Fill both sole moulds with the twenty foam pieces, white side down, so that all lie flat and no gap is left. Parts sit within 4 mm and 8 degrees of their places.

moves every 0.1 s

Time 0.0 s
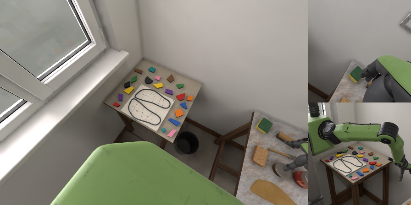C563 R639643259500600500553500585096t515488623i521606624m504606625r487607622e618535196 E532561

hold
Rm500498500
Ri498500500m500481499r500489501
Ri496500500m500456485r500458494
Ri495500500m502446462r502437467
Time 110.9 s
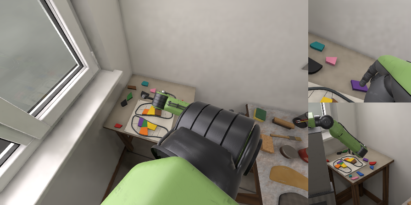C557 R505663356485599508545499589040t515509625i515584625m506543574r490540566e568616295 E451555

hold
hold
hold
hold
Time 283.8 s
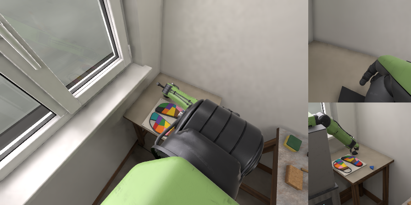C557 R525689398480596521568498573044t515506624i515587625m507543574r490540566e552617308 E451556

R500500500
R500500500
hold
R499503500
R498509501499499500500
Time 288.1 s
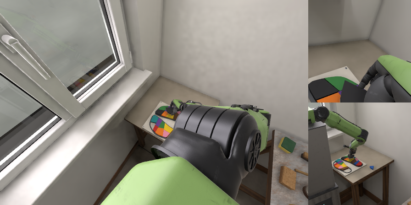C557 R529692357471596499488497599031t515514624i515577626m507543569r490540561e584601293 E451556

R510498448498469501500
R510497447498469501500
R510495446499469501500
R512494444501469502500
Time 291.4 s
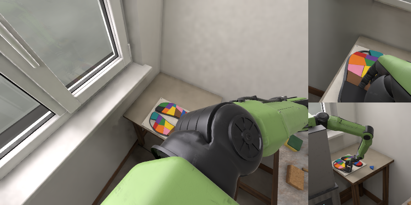C557 R538688313477595479419494558031t514514625i515577626m507543569r490541561e597581289 E451556

hold
R499500501
hold
hold
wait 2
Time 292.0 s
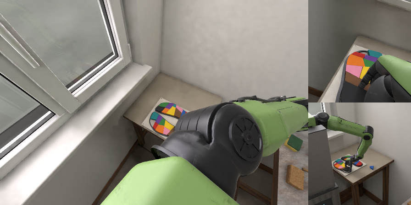C557 R537688314478595479420494559031t514514625i515577626m507543569r490541561e596581290 E451556

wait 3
R499501500500501500500
R499502500499503500500t501504499
hold
hold
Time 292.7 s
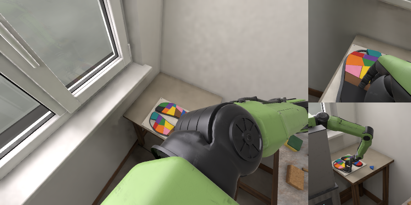C557 R537688314477595479421495561031t514514624i515577626m507543569r490541561e596582289 E451556

R501501500500500499500
R501501500500500498500
hold
hold
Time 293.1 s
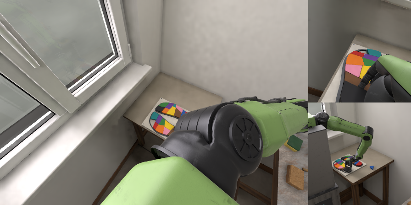C557 R537688315478595480421495561031t514514624i515577626m507543569r490541561e597582289 E451556

R502501500
R502501500499501499500
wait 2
R503501500
R503502500
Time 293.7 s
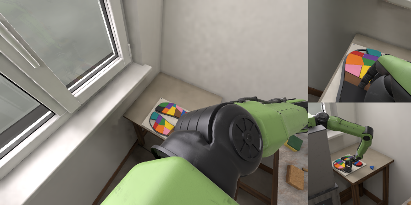C557 R537688315478595479422495562031t514514624i515577626m507543569r490541561e597582289 E451556

hold
hold
hold
Rt501502500i500498500
R502501500t500501500i500499500
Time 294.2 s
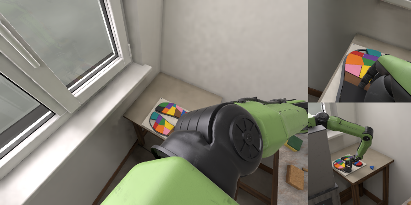C557 R537689315478595480422495562031t515514624i515577625m507543569r490541561e597582289 E451556

R502500500498499498500t500499500i500502500
R502499500t500497500i500503500
Rt500496500i500504500
R502499499499500499500t500495500i500508500m500500501r500500501
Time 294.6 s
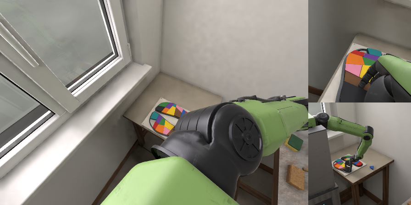C557 R537688315479595478421496561034t515511624i516578625m507543569r490541561e596581290 E451556

Rt500497500i499509500m500500503r500499503
R501499500t500499500i499509500m500500504r500499504
Ri499508500m500500504
Rr500500502
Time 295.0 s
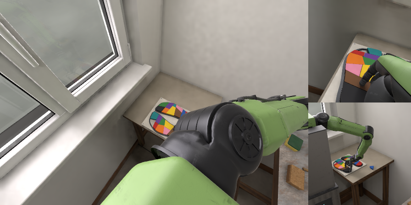C557 R538688314479595478421497561042t515508624i515586625m507543573r490540565e596581290 E451556

R500499500
R500495500i499502500e500495500
R500490500i499500500e500490500
R500488500i500497500e500488500
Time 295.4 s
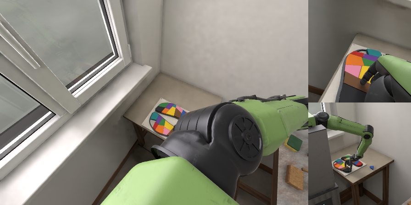C557 R537688314479595478421497561043t515508624i514589625m507543574r490540566e596581290 E451556

R500493499i501496500e500493500
hold
hold
hold
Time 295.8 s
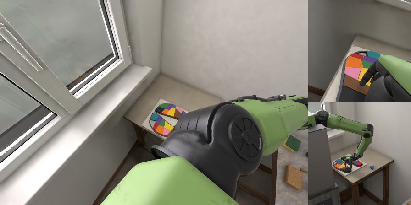C557 R538688314479595478421497561041t515508624i515585625m507543574r490540566e596581290 E451556

R500500500
R500499501t500502500i500498500
R503496512502495502500
R507492525506488504500t500502500i500498500
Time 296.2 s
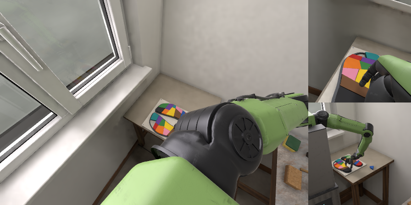C557 R538687317479595478419496559039t515509624i515584625m507543574r490540566e596580292 E451556

R518493528510483504500t500504500i500496500
R531497524513481501500t501501500i500498500
R537498520516480499500t501502500i500497500
R538498517518481499500t500502500i500499500
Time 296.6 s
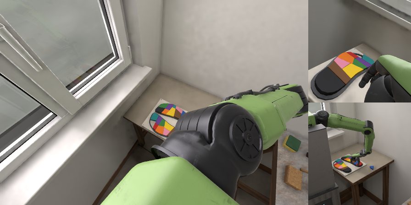C557 R552685329481598493405484528035t515512624i515580625m507543574r490540566e594578298 E451555

R539499515519482498500t500504500i500496500
R541500513520482497500t500501500i500499500
R540498513520483497500t500502500i500497500
R539495513520483497500t500500501i500501500
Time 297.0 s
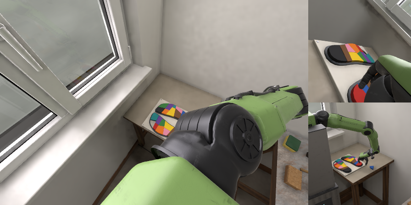C557 R570684336483597518401484496031t515515624i515578625m507543574r490540566e594578298 E451556

R539494511521484497500i500501500
R540494509521485497500
R534494508519488496500
R526494507515491497500
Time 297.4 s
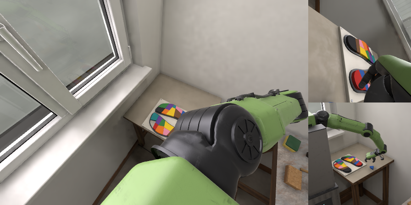C557 R586681341481589542404493472032t515514625i515579625m507543574r490540566e594581296 E451556

R515496504509495498500
R505499501504498499500
hold
hold
hold
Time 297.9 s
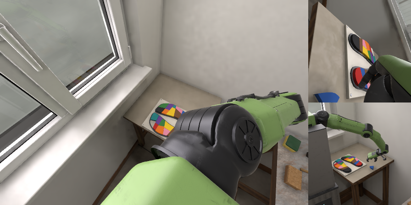C557 R588680342480586547405496469032t515514625i515579625m507543574r490540566e594582295 E451556

R500504500e500504500
R500511500e500511500
R500519500e500518499
R501523500e500522499
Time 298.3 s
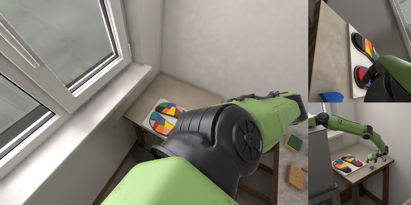C557 R588680342481586547405496469032t515514625i515579625m507543574r490540566e594582295 E451555

R501523500e500522500
R500517501e500518501
R499508501
hold
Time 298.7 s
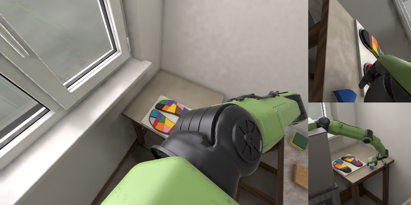C557 R588680342481586547405496469032t515514625i515579625m507543574r490540566e594582295 E451556

hold
hold
hold
R499509499502502498500
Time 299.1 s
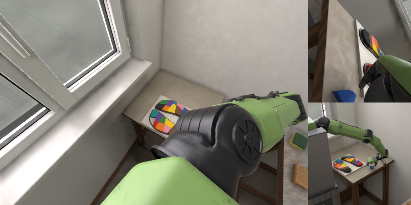C557 R588680342481586547405496469032t515514625i515579625m507543574r490540566e594582295 E451556

R499516499504504497500t500504499i500496500
R499512499503503498500t500505499i500495500
Rt500505499i500495500
Rt500504500i500496500
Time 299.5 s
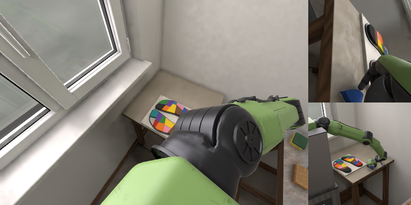C557 R588685342485585551404500473025t515519624i515574625m507543574r490540566e594585293 E451556

Rt500503500i500496500
Rt500503500i500496500
Rt500503500i500496500
Rt500499500i500499500
Rt500501500i500498500m500500499r500500499
Rt500503500i500497500m500500498r500500498
Rm500500497
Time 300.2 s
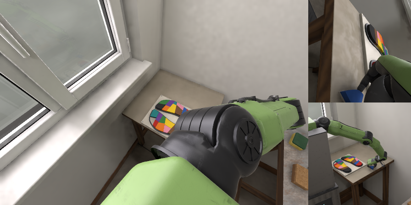C557 R588685342486585551404500473020t515522624i515570626m507543572r490540564e594585292 E451556

Rt500504499r500500498
Ri500497499
hold
R500496500t500503500i500496499e500497500
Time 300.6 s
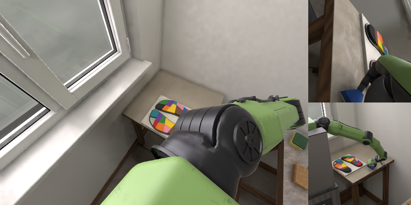C557 R588685342485585551404500473019t515522624i515570625m507543571r490540563e594585292 E451556

R500491500e500491500
R500490499e500489500
R499494499e500493500
hold
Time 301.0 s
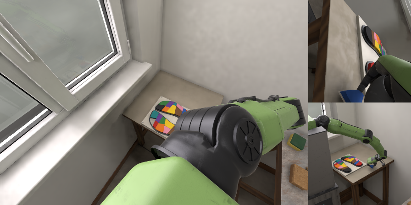C557 R588685342485585551404500473019t515522624i515570625m507543571r490540563e594584293 E451555

hold
R497492502502498507500
R493482503505495514500
R490475501507492518500
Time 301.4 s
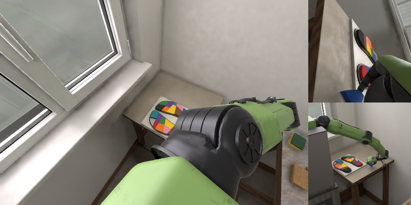C557 R586679343471579554406488467019t515522624i515570625m507543571r490540563e593587292 E451556

R487469499508490520500
R482461498505488521500
R474458498500485520500
R461468500493484513500
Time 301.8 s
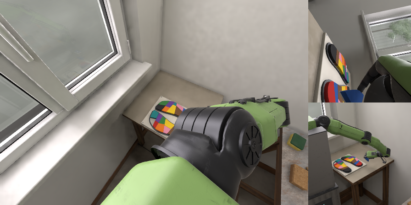C557 R575663342441565548421464450019t515522624i515570625m507543571r490540563e590589296 E451556

R448482501487485506500
R441496497487489501500
R440507490489494498500
R442511483492497498500
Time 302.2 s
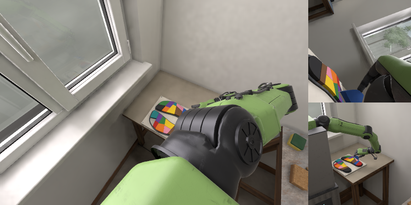C557 R550663339435571527429454447019t515522624i515570625m507543571r490540563e591580302 E451556

R443510479495499498500
R443510477496502498500
R444509477497505497500
R450510482499508496500
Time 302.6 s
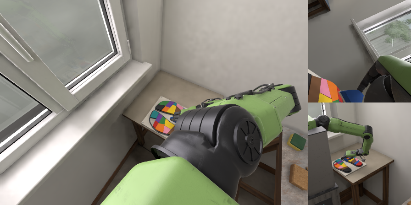C557 R525668329438574526425454453019t515522624i515570625m507543571r490540563e592580301 E451556

R456511488502511494500
R461512495504513494500
R464511501506515494500
R466510505508517493500
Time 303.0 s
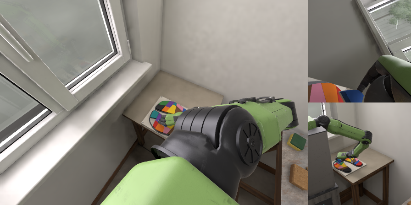C557 R509673329453577543412465467019t515522624i515570625m507543571r490540563e592587293 E451556

R467507507509517493500
R469505508508517493500
R472503510506517492500
R477503511503517491500
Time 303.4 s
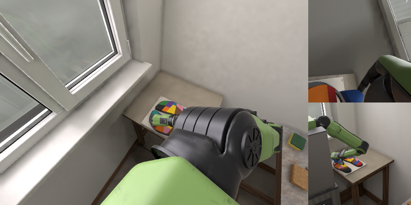C557 R497675334476576561403478488019t515522624i515570625m507543571r490540563e588602281 E451556

R482505512500517489500
R487506510498516488500
R490506507496515488500
R493506504493515488500
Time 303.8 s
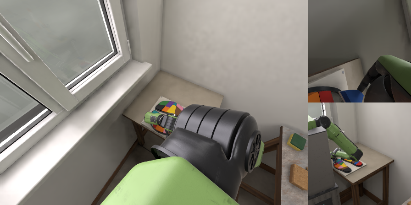C557 R493677337501579561401494510019t515522624i515570625m507543571r490540563e576616273 E451556

R495505501492515488500t499503500i501497500
R496504499492512489500
R497503497493509491500
R498507497495505495500
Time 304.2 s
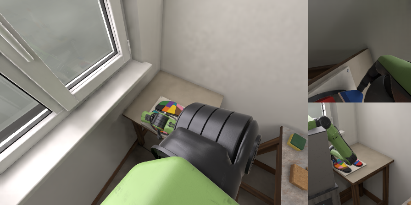C557 R492679337525584548405512528019t514522625i515570626m507543571r490540563e565625270 E451556

R499511498
R500508499
hold
R500501500
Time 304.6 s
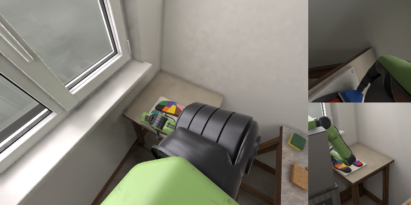C557 R492682336526584547405513528019t514522625i515570626m507543571r490540563e563626269 E451556

hold
R500500500
R504500502500501500500
R507501503499503501500
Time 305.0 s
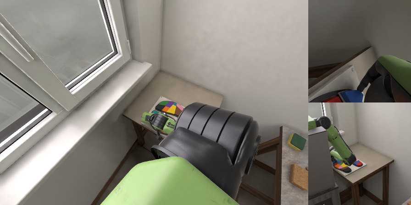C557 R493683337526585546405513530019t514522625i515570626m507543571r490540563e563626270 E451556

R506501502t501503499
hold
hold
hold
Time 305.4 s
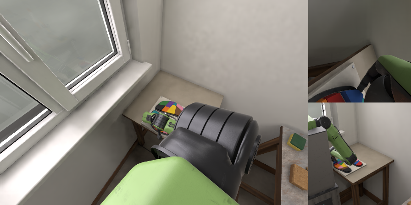C557 R494683337526585546406513531019t515522624i515570626m507543571r490540563e565625271 E451556

R500500501501499500500
R500500501501498500500
hold
R500500500
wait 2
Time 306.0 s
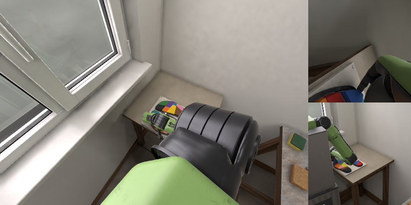C557 R494683337526584547405512530019t515522624i515570626m507543571r490540563e565624271 E451556

hold
R500502500
hold
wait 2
Rt501502500i500498500
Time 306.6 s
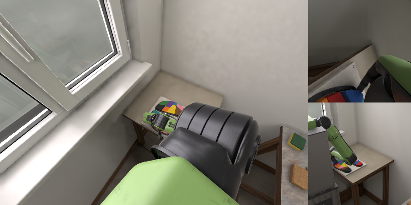C557 R494683337526584547405512530019t515522624i515570626m507543571r490540563e565625271 E451556

R500499500t500501500i500499500
R500498500t500499500i500501500
R500498500t500497500i500503500
Rt500496500i500504500
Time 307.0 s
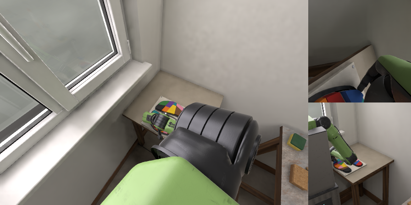C557 R494683337526585547405512530021t515521624i515572626m507543571r490540563e565624271 E451556

Rt500495500i500505500m500500501r500500501
Rt500498500m500500502r500500502
Rt500499500m500500503r500500502
Rr500500502
hold
